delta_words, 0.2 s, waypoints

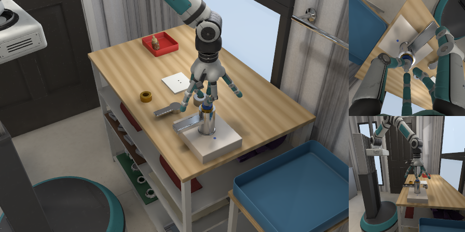R 74 745 963, 0 100 3, -31 -3 95, 29, tips 0 -21 144, 93 -30 144, 13 18 145, -13 19 145, -99 -32 141. Base. Camera 937, -3 65 76, 100 4 0

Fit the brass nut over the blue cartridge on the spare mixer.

R left 2 up 29 away 3 open 15t500490502i514495491m505507501r495507501l494498495 B500500500
